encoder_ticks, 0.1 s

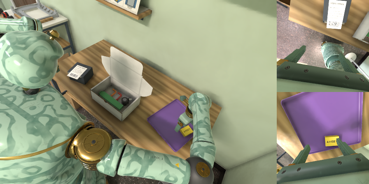R joints 105 77 -90 94 124 -108 -14, 506 -484 84, -1 0 -100, 91 -42 -1, 88. L joints 148 72 -106 140 154 -117 106, 361 276 211, 0 0 -100, 0 -100 0, 110. Torso joints 170. Base. Camera 31 -388 779, 59 24 -77, 49 -87 11
3244,2925,1025,3119,3456,823,1892,88,3729,2865,838,3636,3803,716,3259,110,170,0,0,2048

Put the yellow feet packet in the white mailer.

3238,2900,1034,3018,3452,825,1859,88,3729,2866,838,3636,3804,715,3259,110,170,0,0,2048
